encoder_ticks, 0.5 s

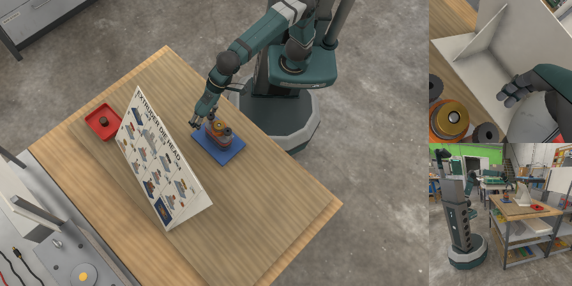R joints 44 11 82 50 0, 482 -384 974, 0 0 -100, 72 -69 0, 72, tips 10 3 124, 21 89 125, 4 89 125. Torso joints 356. Base. Camera 1073 -354 2137, -39 0 -92, -3 100 1
2546,2173,2985,2615,2050,72,10,3,124,21,89,125,4,89,125,356,0,0,2048

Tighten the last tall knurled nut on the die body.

2541,2154,3011,2597,1961,59,15,10,124,21,84,125,4,84,125,356,0,0,2048
